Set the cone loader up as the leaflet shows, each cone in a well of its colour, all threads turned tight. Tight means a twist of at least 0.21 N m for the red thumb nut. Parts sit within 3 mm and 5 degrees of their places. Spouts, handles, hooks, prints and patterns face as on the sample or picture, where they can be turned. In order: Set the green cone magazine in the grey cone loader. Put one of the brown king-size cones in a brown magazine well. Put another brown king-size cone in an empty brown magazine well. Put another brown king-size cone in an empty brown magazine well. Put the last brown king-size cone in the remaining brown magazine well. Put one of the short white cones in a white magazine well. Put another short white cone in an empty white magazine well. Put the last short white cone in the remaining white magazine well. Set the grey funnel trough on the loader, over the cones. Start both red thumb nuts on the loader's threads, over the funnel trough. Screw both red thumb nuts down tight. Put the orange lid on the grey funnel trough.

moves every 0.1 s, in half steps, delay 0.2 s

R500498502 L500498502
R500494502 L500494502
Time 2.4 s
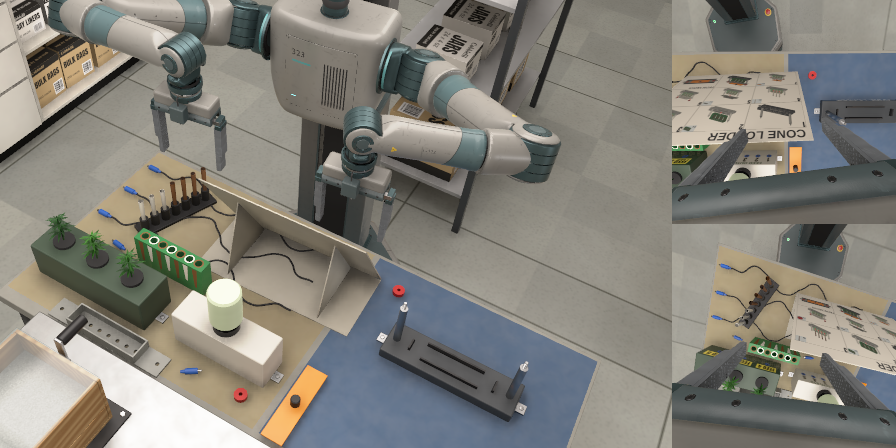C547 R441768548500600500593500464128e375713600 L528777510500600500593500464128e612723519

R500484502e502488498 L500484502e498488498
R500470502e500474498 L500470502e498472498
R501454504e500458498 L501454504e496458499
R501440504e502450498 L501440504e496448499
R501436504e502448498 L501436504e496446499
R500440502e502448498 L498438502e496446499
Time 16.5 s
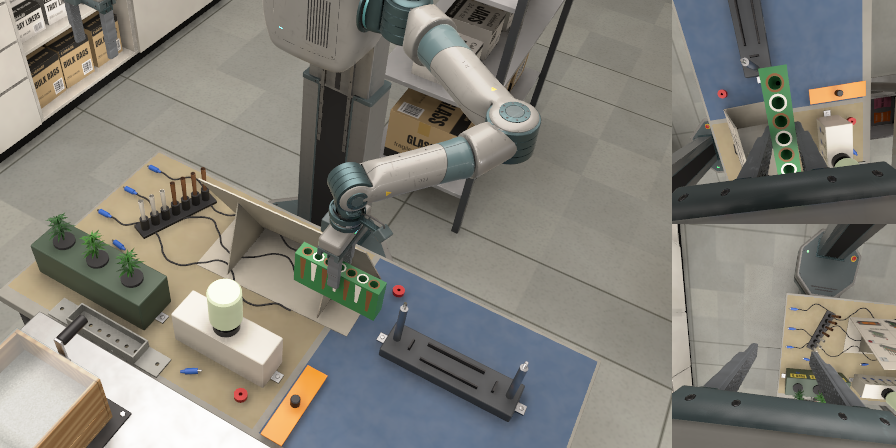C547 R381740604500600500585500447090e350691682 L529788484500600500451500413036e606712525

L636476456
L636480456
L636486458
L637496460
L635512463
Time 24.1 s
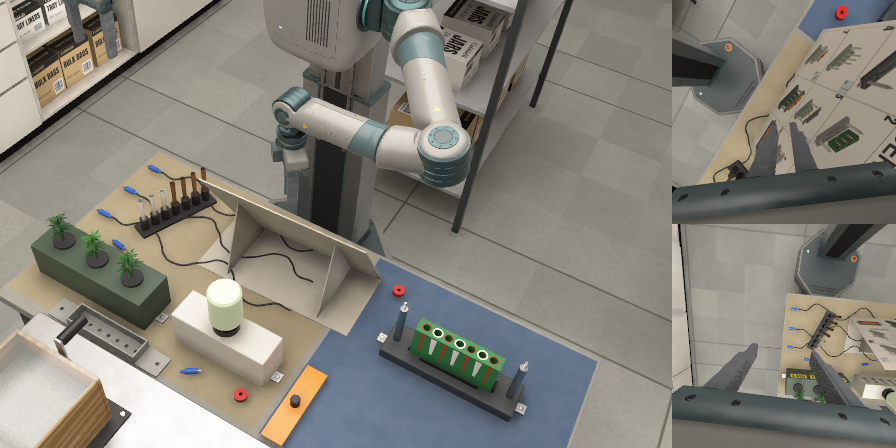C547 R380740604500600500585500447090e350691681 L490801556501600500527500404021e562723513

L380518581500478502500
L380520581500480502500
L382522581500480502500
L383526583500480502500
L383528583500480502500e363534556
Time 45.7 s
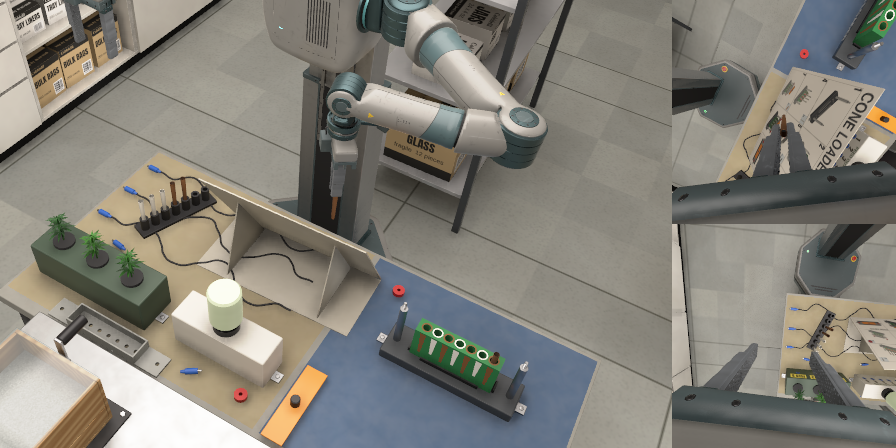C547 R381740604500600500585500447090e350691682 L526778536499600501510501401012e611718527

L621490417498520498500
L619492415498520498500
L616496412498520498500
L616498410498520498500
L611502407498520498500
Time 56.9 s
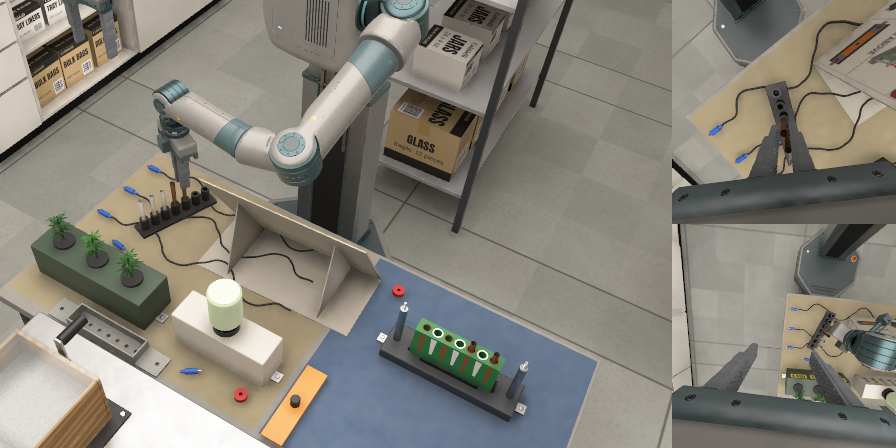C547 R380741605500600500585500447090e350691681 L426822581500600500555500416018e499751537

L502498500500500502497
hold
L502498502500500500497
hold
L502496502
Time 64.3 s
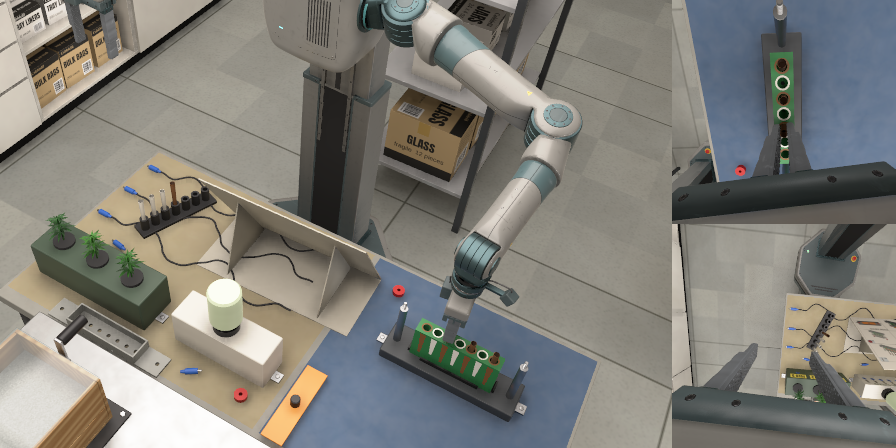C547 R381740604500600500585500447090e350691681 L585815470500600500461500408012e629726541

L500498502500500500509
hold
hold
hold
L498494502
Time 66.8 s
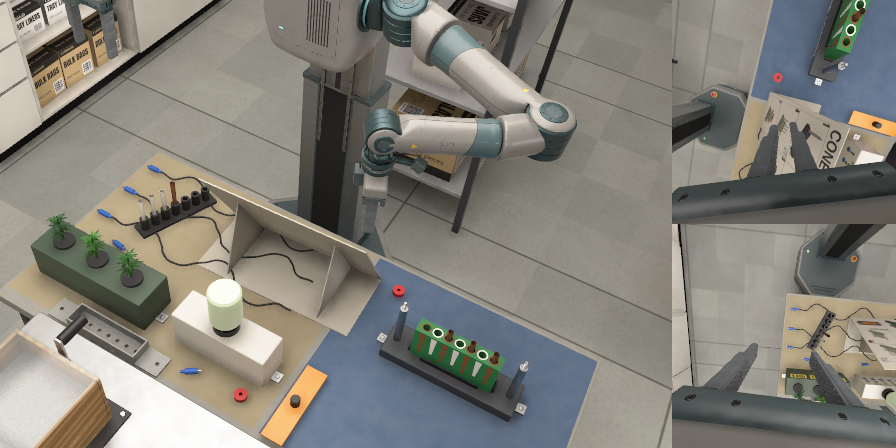C547 R381740604500600500585500447090e350691681 L534787526500600499496499400021e617725531

L379510583500480500500e355530433
L379512583500480502500e345536443
L376514582500480502500e338536451
L376516580500480502500
L375516576502480502500
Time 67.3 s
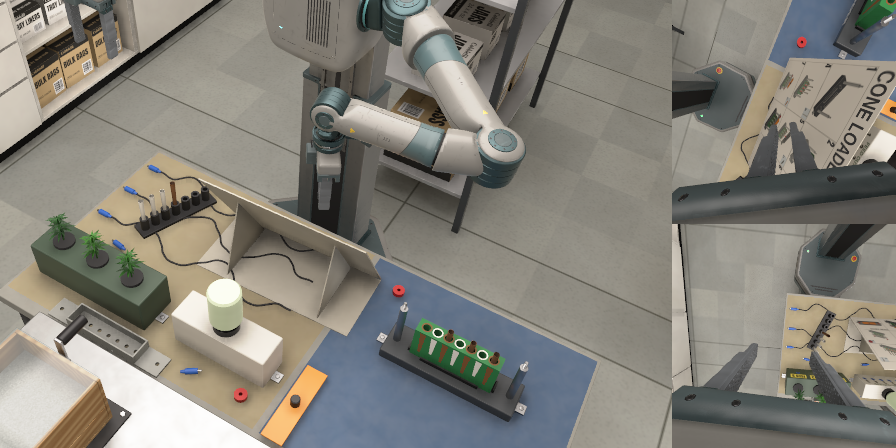C547 R381740604500600500585500447090e350691681 L509790542500600499510499401021e587731518

L375516576502480502500
L375518574500480500500
L374520572500482500500
L374522570500482502500
L374522568500480502500
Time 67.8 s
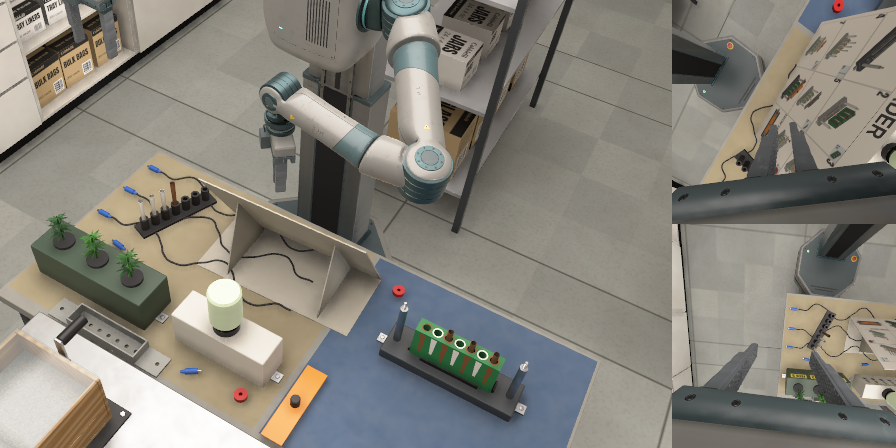C547 R380740604500600500585500447090e350691681 L483794557500600500524500403021e551738515

L373526564500480502500
L372528560500480502500
L370532553500480502500
L370536544498480502500
L369544530498480502500
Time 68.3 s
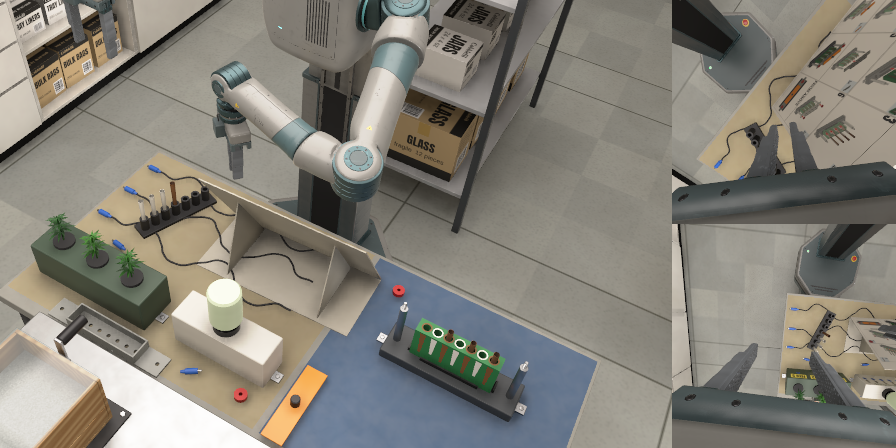C547 R380741605500600500585500447090e350691681 L456799570501600500537500407021e521744522

L371552520498480502500
L377558510500482502500
L391558507501484504500
L417548504499488504500
L446536504499490504500e464510530
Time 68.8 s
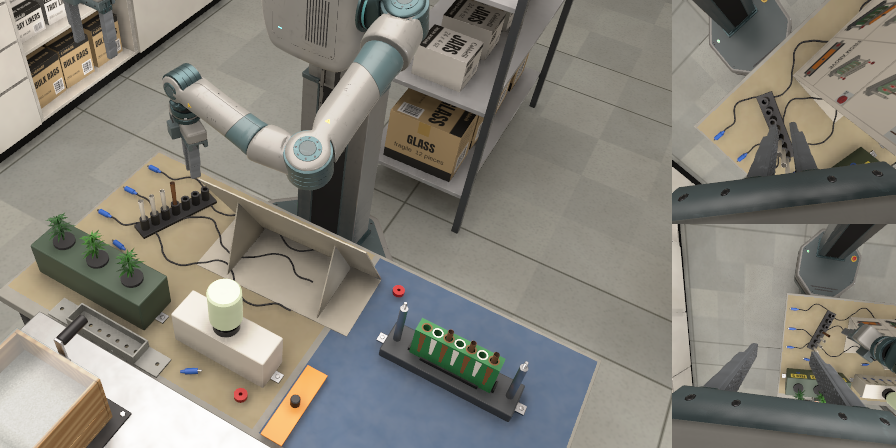C547 R380741605500600500585500447090e350691681 L430809576501600500550500413021e501750535

L471522500
hold
hold
hold
hold
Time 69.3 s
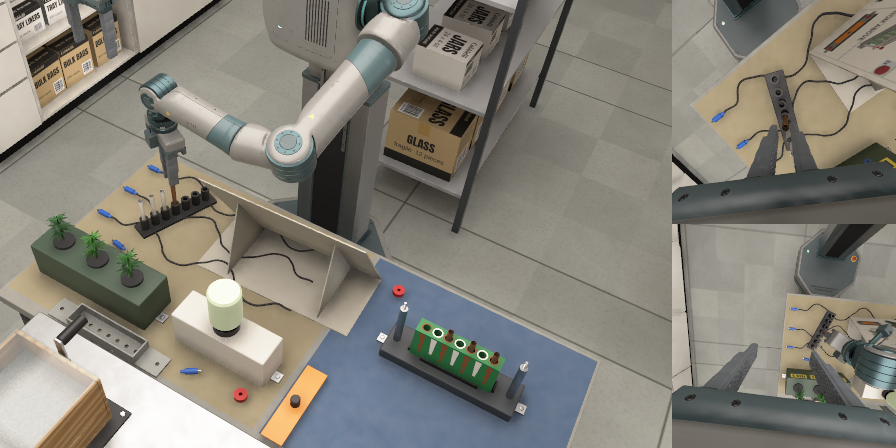C547 R380740605500600500585500447090e350691681 L420815577500600500555500416021e496751538

hold
hold
L506498501
L506498499
L506498499
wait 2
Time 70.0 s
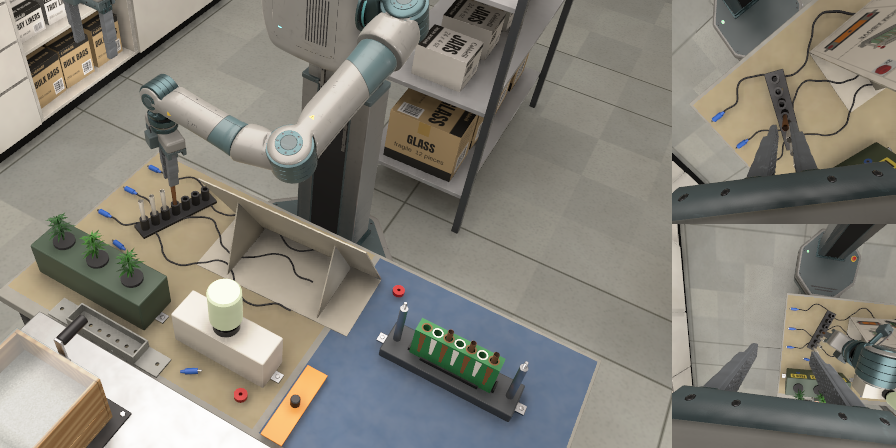C547 R380741605500600500585500447090e350691681 L420816576499600500554500416021e497751538

hold
Le492474493
Le491450486
Le486428483
Le483420485
Le481418490
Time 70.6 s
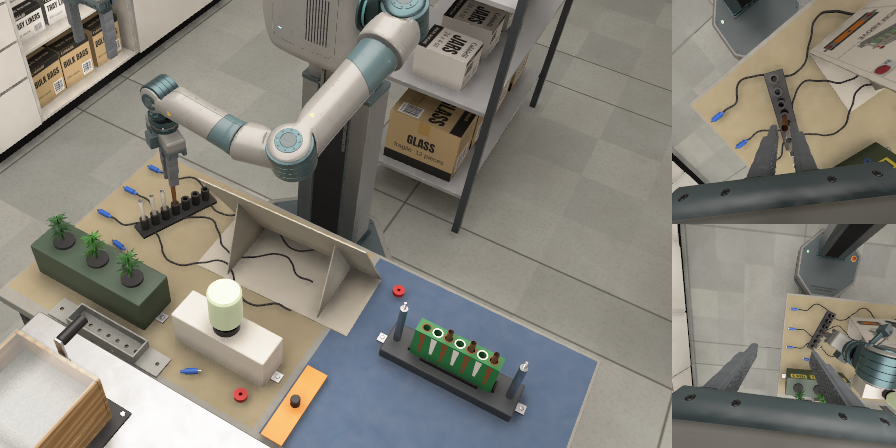C547 R380741605500600500585500447090e350691681 L420816576499600500554500416021e496745536

Le478414494
Le481426498
hold
hold
hold
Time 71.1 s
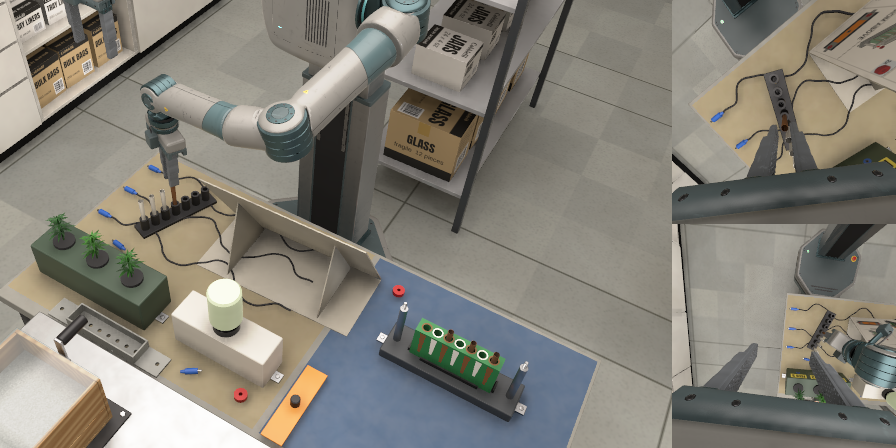C547 R380740605500600500585500447090e350691681 L420816576499600500554500416021e492729535

hold
L504510499
L505522497502500498500
L506532499
L504532499
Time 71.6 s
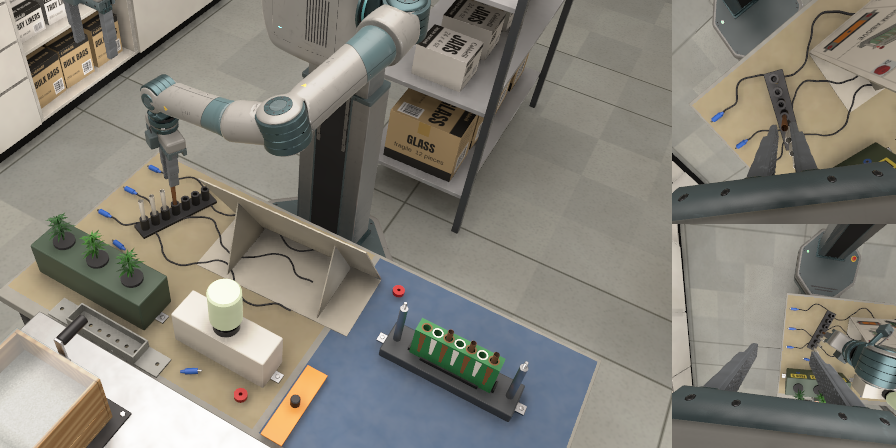C547 R380741605500600500585500447090e350691681 L420816576499600500554500416021e492729535

L502524500
hold
hold
L504498501500500500497
L504498501
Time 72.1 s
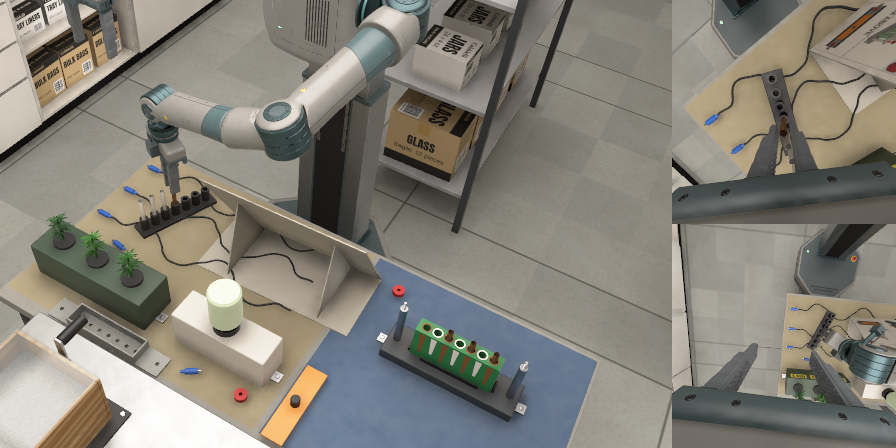C547 R380741605500600500585500447090e350691681 L420822576501600501554500416021e492733535

L504498501500500500497
hold
L502498502500500500497
hold
L502498502500500500497
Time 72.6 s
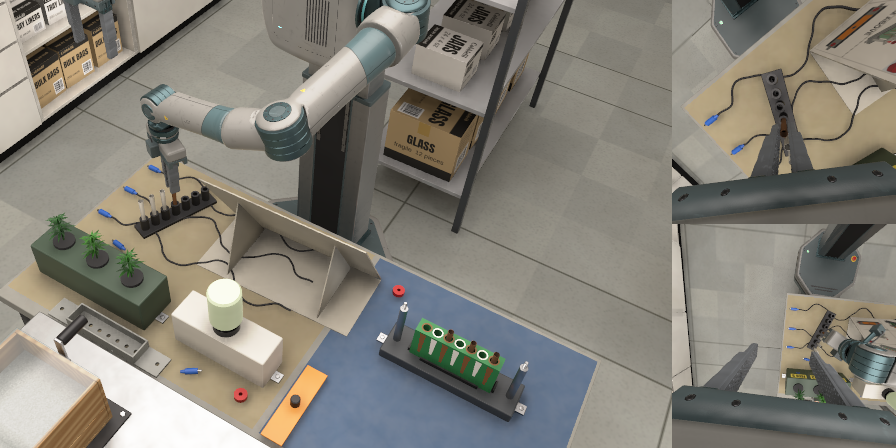C547 R380741605500600500585500447090e350691681 L421822576501600501554500416012e492733535

hold
L502496502
L502484502
L504468501
L506440499498502502500e500458492
L510416500498506502500
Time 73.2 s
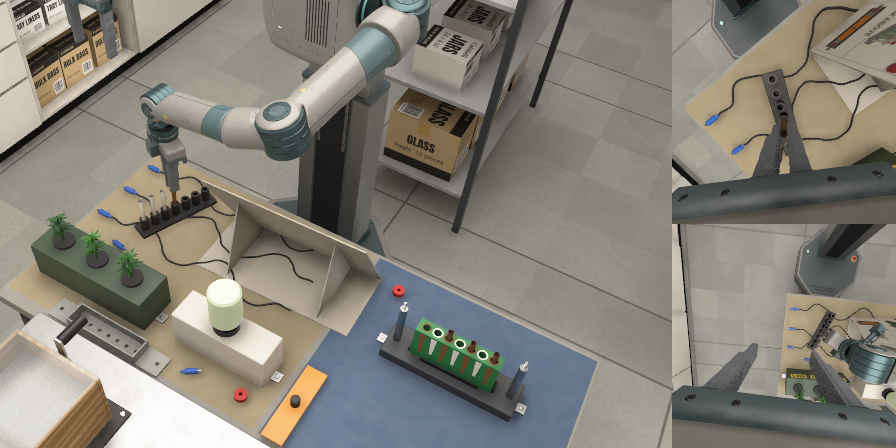C547 R380741605500600500585500447090e350691681 L421820576501600501554500416012e492732535

L532396497500510500500
L559388498500514500500
L585388496500518500500
L601394495500520500500
L613404492502520500500
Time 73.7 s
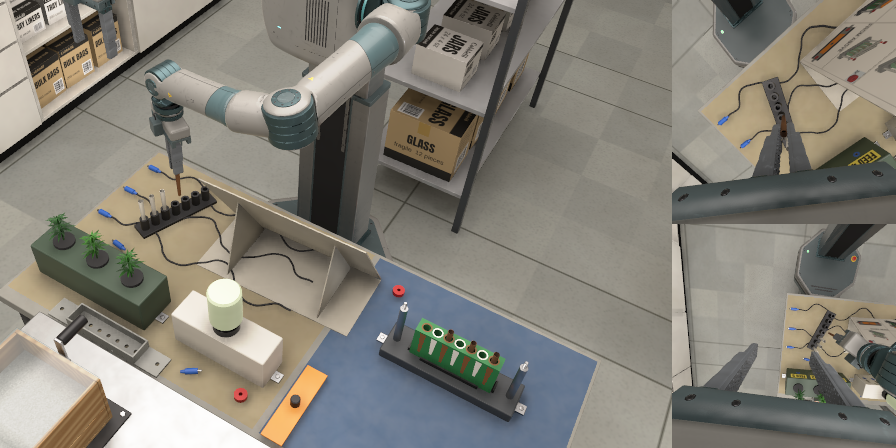C547 R380741605500600500585500447090e350691681 L428800575500600500548500412012e498718529

L620414486502520498500e594438453
L628426479502520498500
L633438469500520498500
L635450461500520498500
L637458454500520498500
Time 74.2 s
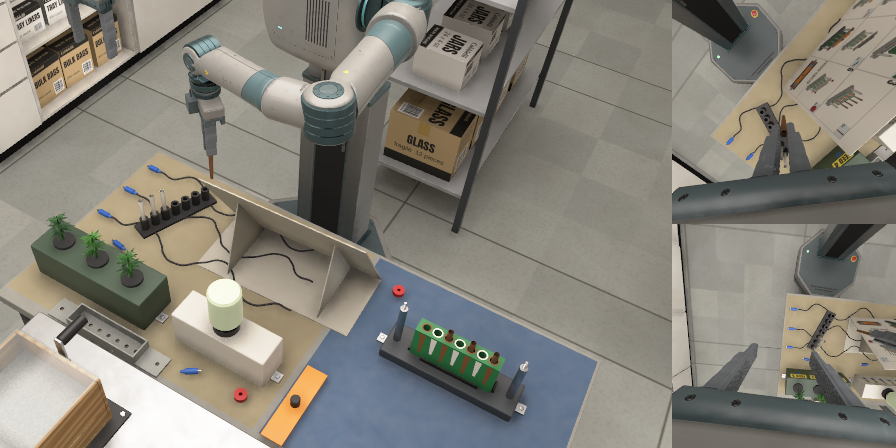C547 R380741605500600500585500447090e350691681 L452783572499600500535500406012e518706520

L638468448502520498500
L637474444502520498500
L636480440502520498500
L636486438500520498500e669496494
L636490436500518500500
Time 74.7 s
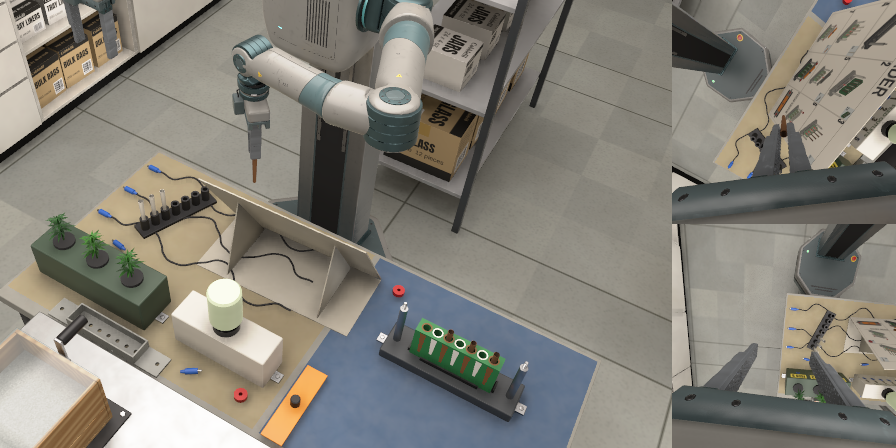C547 R380740604500600500585500447090e350691681 L479777561500600501521501402012e549703513

L635492434500518500500
L635494432500518498500
L632496431500520498500
L630498431500520498500
L630500429500520498500e663516561
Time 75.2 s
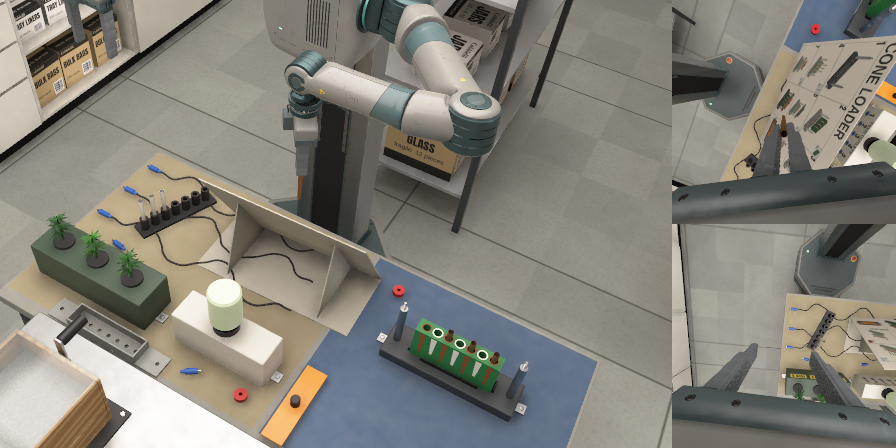C547 R381740604500600500585500447090e350692681 L506775547499600501508501400012e586705517

L630502427500518498500e652518570
L627502426500518500500e637514577
L627504424498518500500
L624504422498520500500
L622506419498520498500
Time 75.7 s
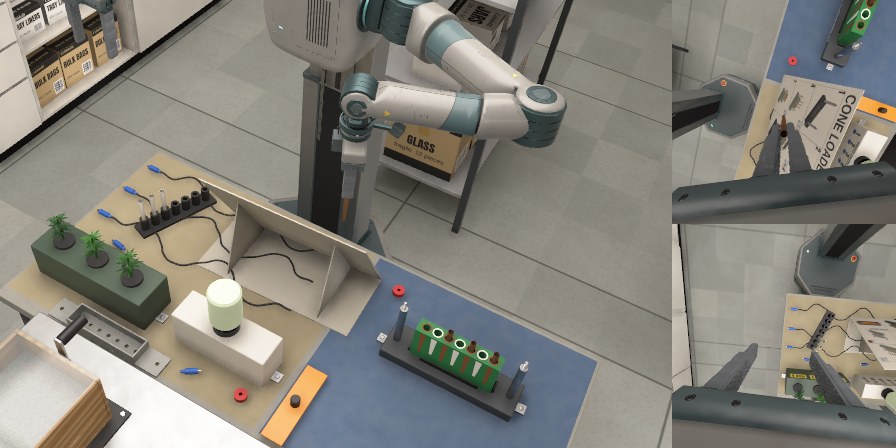C547 R381740604500600500585500447090e350691681 L532776532499600501495501400012e618709532

L619508415498520498500
L616510410500520498500
L610514405500520498500
L600518397498520498500
L589524389498520498500
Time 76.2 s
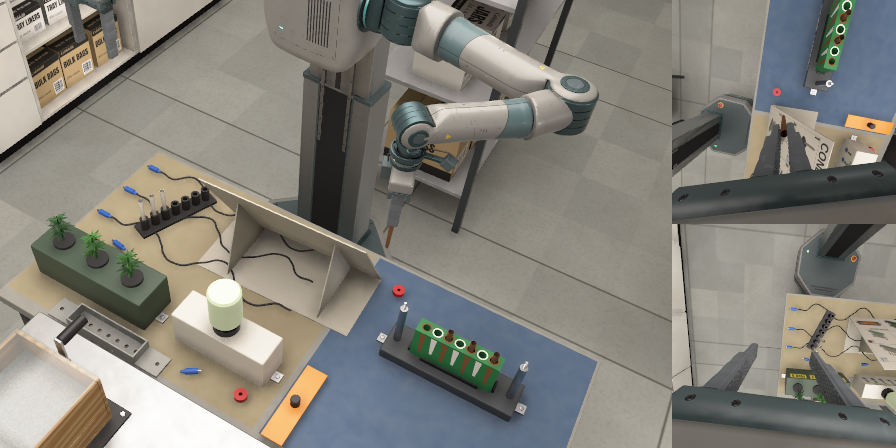C547 R381740604500600500585500447090e350691681 L556778513499600502481501402012e635713546

L570532379498520498500
L555538374498520500500
L541542377498520500500e461500463
L533544387496518499500e461500459
L522538411496514499500e465500462
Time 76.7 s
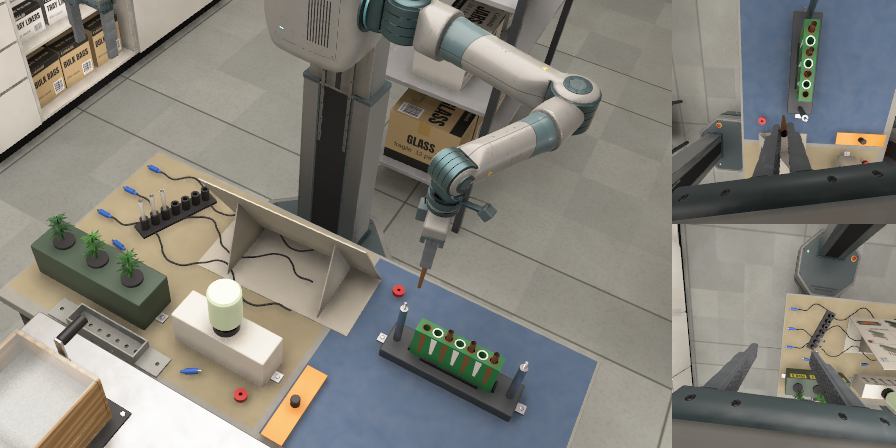C547 R381740604500600500585500447090e350691681 L571785489499600502467502406012e634714546

L514530440e471504471
L505516468e482504481
L501506485498502498500e489502488
Le492500493
hold
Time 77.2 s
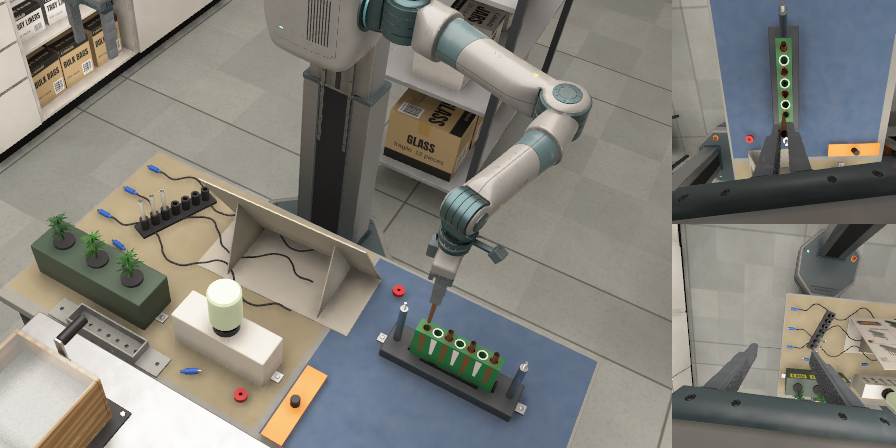C547 R381740604500600500585500447090e350691681 L574791477500600501461501408012e629715541

hold
L498498502
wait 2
L497498505
hold
L497498505
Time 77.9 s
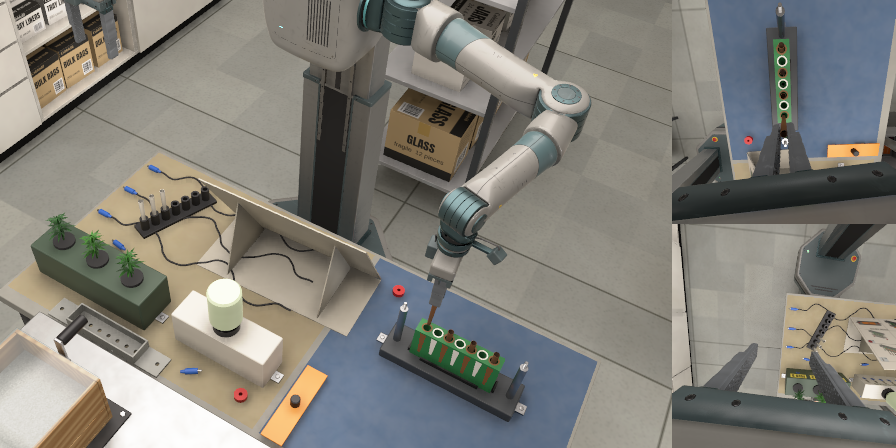C547 R381740604500600500585500447090e350691681 L574791476500600501461501408012e629714541

hold
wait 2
L498510502498502500500
L498528502496502501500
L500558502
L500582502
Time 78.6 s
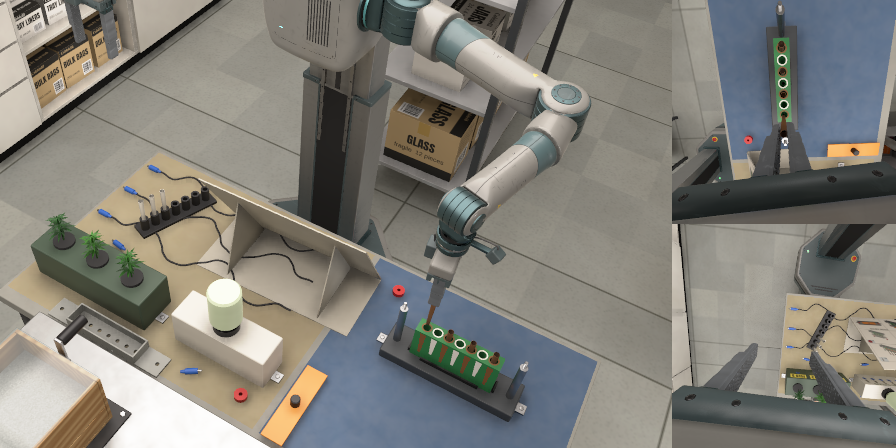C547 R381740604500600500585500447090e350691681 L574792476500600500461500408012e629715541

L500598502
L500596502
L501578504
L499556504
L499530504
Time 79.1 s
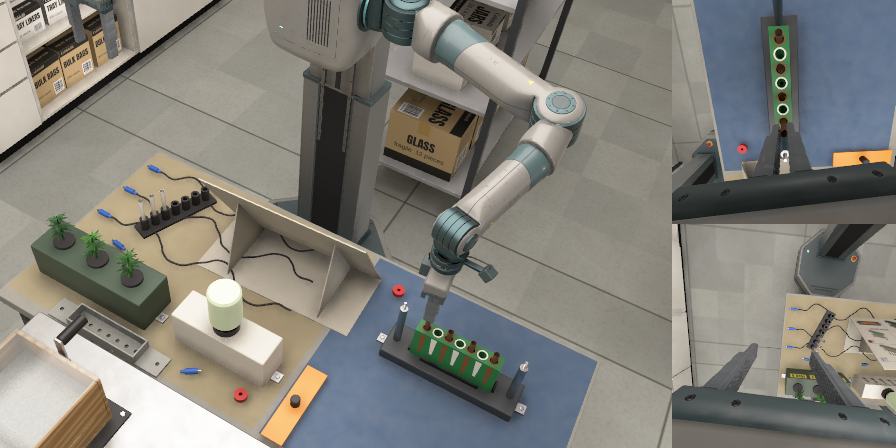C547 R381740604500600500585500447090e350691681 L574809476500600499460499408012e627719539

hold
hold
hold
hold
hold
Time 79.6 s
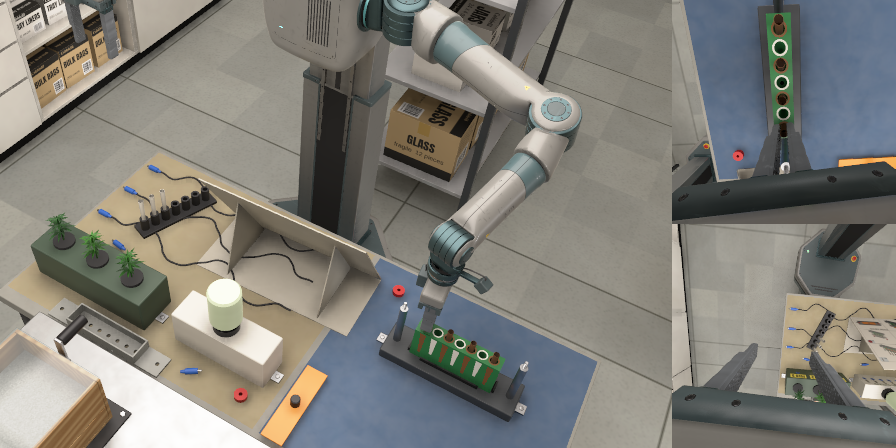C547 R381740604500600500585500447090e350691681 L574815477500600499460499408012e627720539

L500498502500500500509
hold
hold
hold
hold
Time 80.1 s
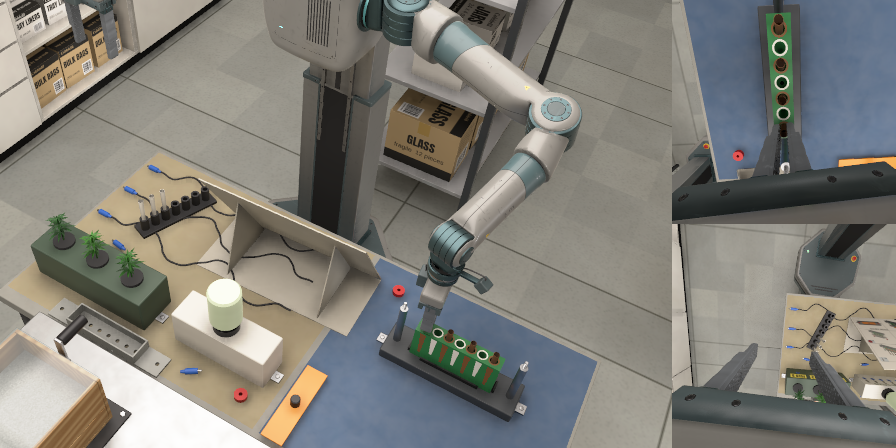C547 R381740604500600500585500447090e350691681 L574815477500600499460499408012e627720539

hold
L500490502
L498478502e500488498
L496454509500496500500
L489428523500492500500
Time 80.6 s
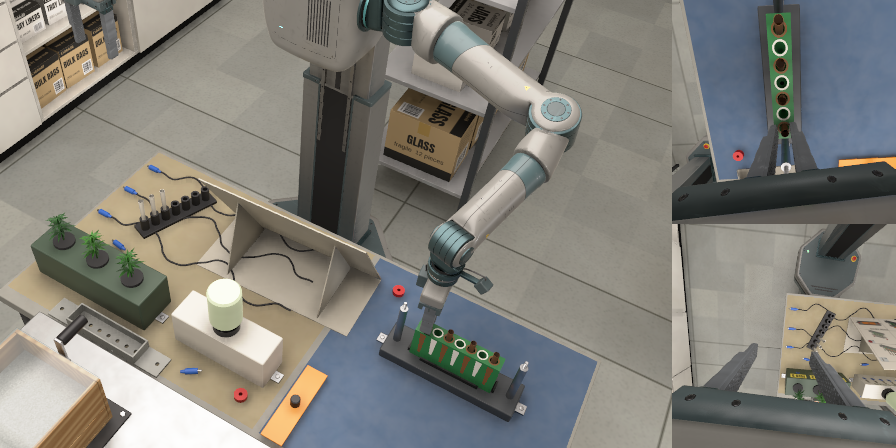C547 R381740604500600500585500447090e350691681 L574814477500600499460499408021e627720539

L478410548500486500500
L465404573500482500500
L454406592500480500500
L449414605500480500500
L440424609502480500500
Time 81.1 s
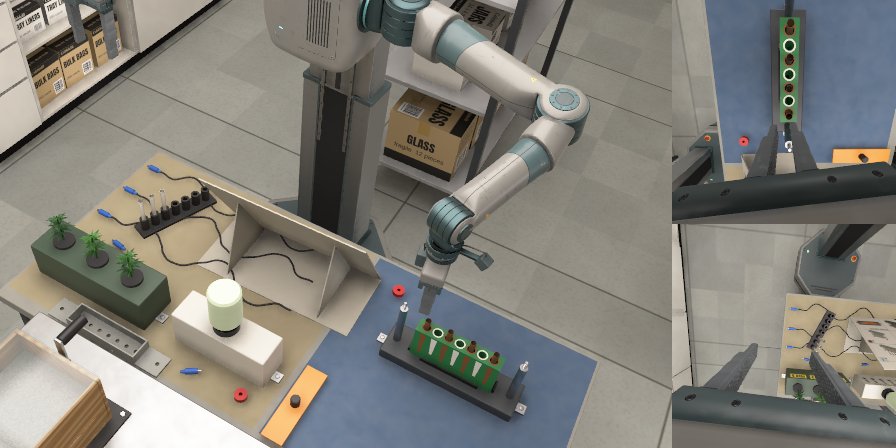C547 R381740604500600500585500447090e350691681 L569799484500600499468499405021e632716543

L430434611502480500500
L417446610502478500500
L406458606502478500500e464486467
L397468602502478502500e447482454
L390476597502480502500
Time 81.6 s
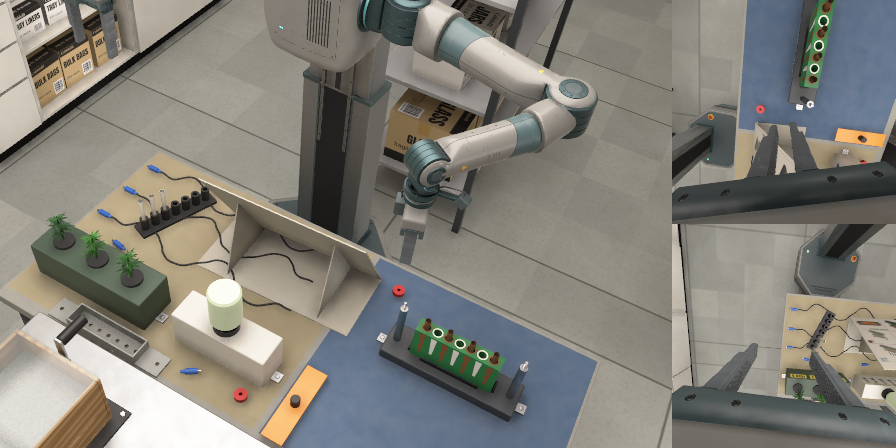C547 R381740604500600500585500447090e350691681 L556785506500600498482498402021e632714543

L385482592502480502500
L382486589502480500500
L378492588502480502500
L377496586502480502500
L376498582502480502500e366486429
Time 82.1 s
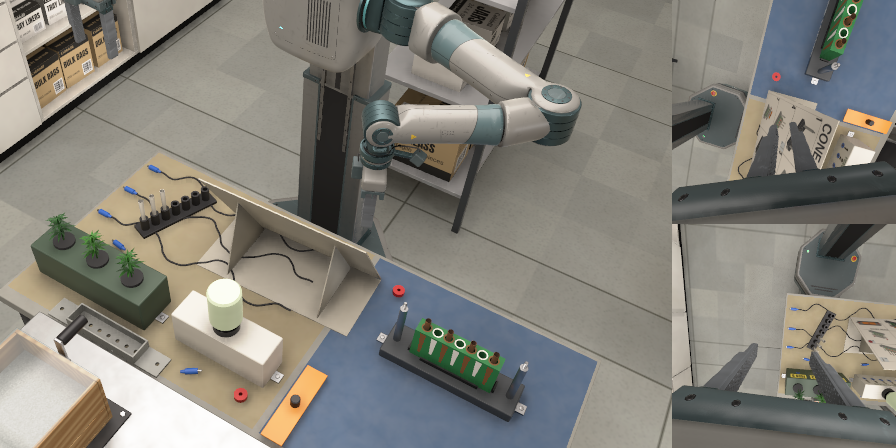C547 R381740604500600500585500447090e350692681 L533781524500600498497498400021e615711530

L376500578502480502500
L375502576502480502500
L373504576500480502500
L373508574500480502500
L373510574500480502500e328498472
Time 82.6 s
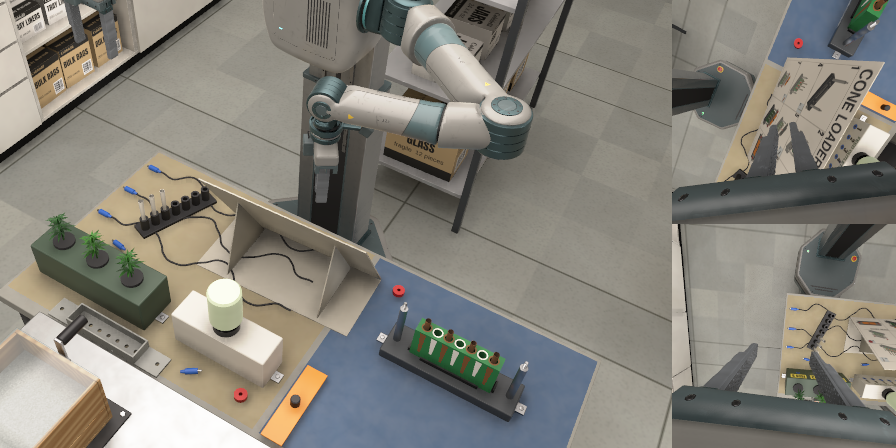C547 R381740604500600500585500447090e350692681 L507781540500600499511499401021e585709517

L372512572500480502500
L374514570500480502500
L374516568500480502500
L373520564502480502500
L372524562502480502500
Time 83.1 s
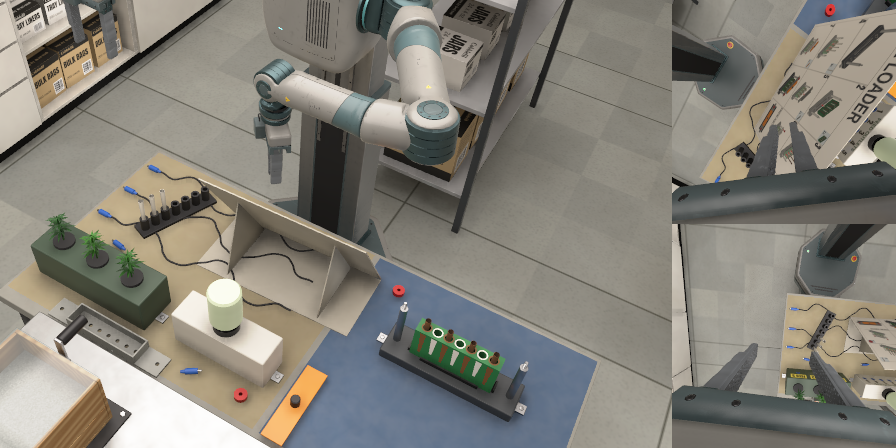C547 R380741604500600500585500447090e350692681 L481784554500600499525499403021e550709513

L371528558500480502500
L373534554500482502500e360526536
L374542550500482502500e370530542
L376554541500482502500
L380566530500482502500
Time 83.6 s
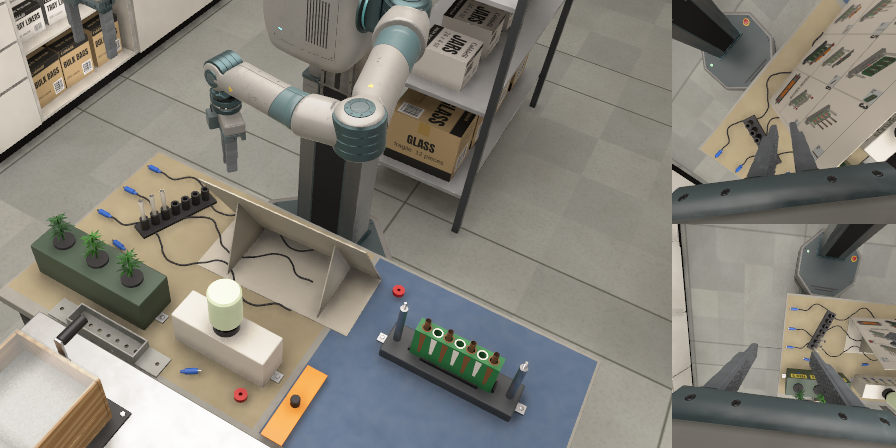C547 R380740605500600500585500447090e350691681 L454790566501600500538500408021e520714519

L383576519498482502500
L388584512498484502500
L393588507498486502500
L402586503498488502500
L420576501
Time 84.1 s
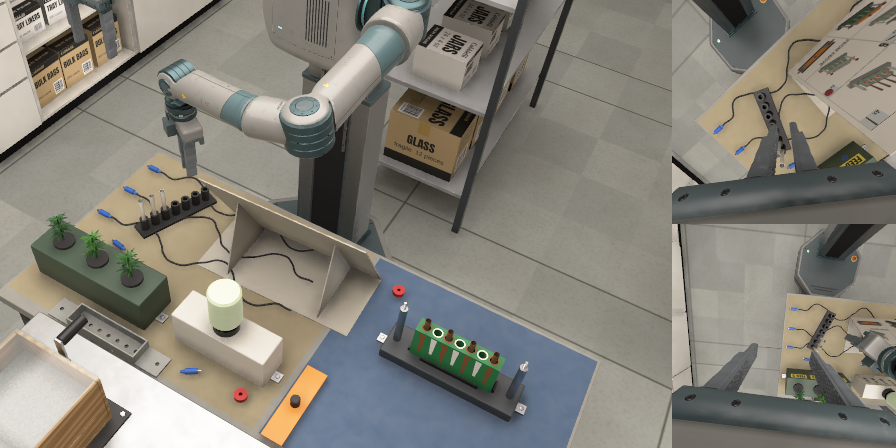C547 R380741605500600500585500447090e350691681 L429804572501600500550500413021e499725530

L442558498499494504500
L467538497e474524524
hold
hold
hold
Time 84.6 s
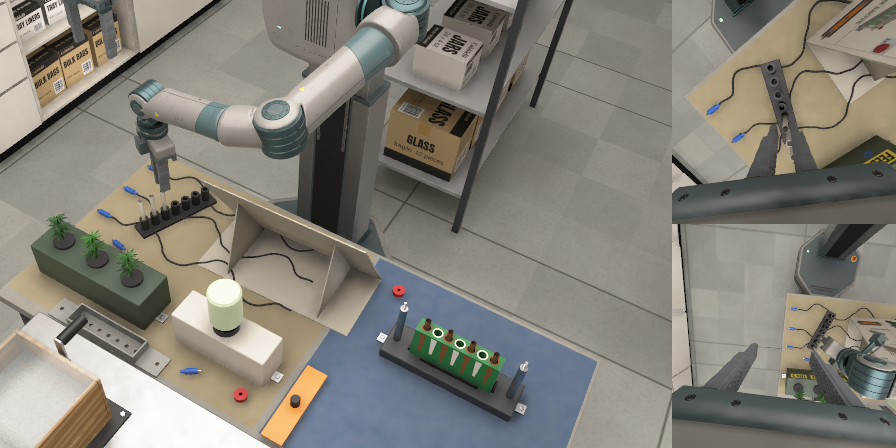C547 R380741605500600500585500447090e350691681 L415818572500600500554500416021e490732537

hold
hold
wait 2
L506498499
L505498497
hold
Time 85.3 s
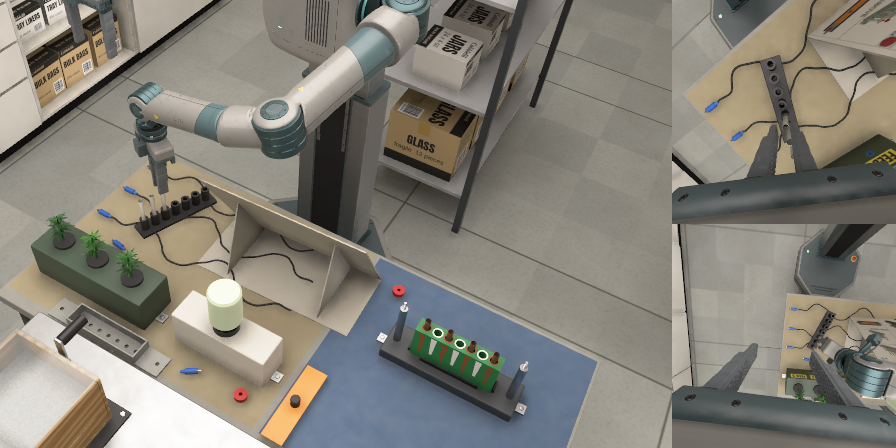C547 R380741605500600500585500447090e350691681 L414818572499600500554500416021e490733537

L504498499
hold
hold
L504510501500500498500
L504522499
L504532499
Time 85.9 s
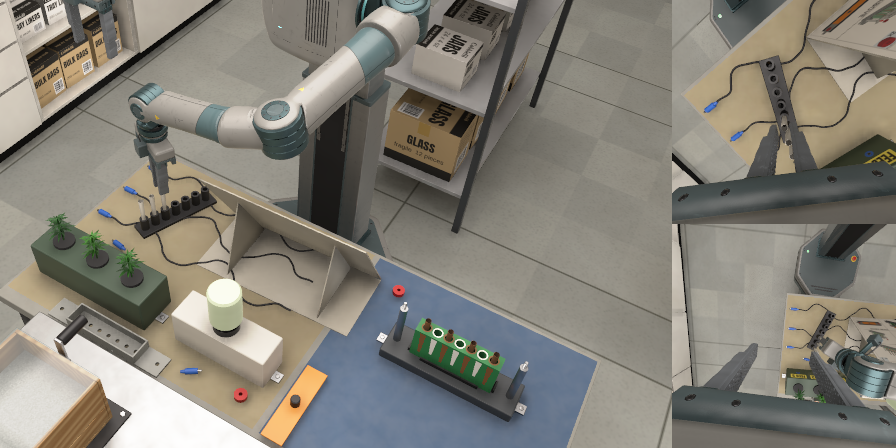C547 R380741605500600500585500447090e350691681 L415818571499600500554500416021e491733537

L502534500
L502524502
hold
hold
L502500500500500500497
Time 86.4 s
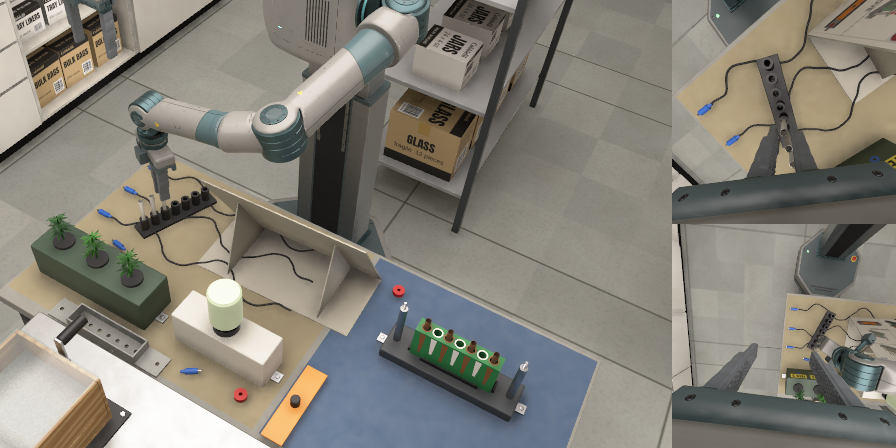C547 R380741605500600500585500447090e350691681 L415824571501600500554500416021e490737538

hold
L504498499500500500497
hold
L504498501500500500497
L502498502
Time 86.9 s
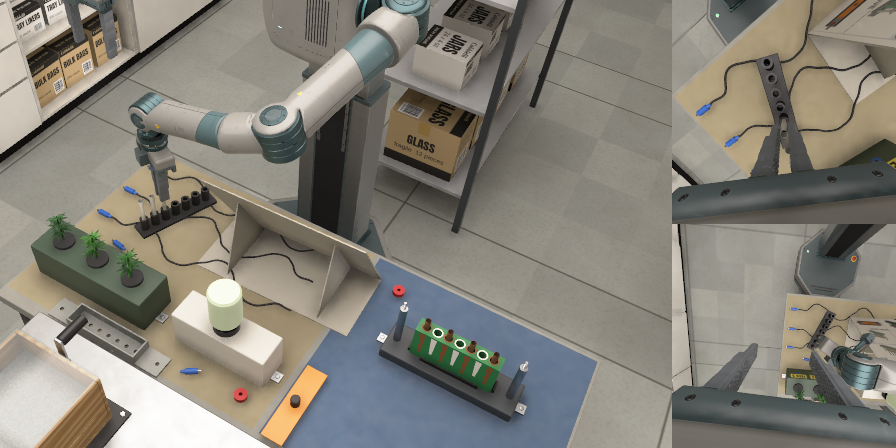C547 R380741605500600500585500447090e350691681 L415825571501600500554500416014e490737538

L502498502500500500497
hold
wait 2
L502484502
L502470502
L504444499500502500500
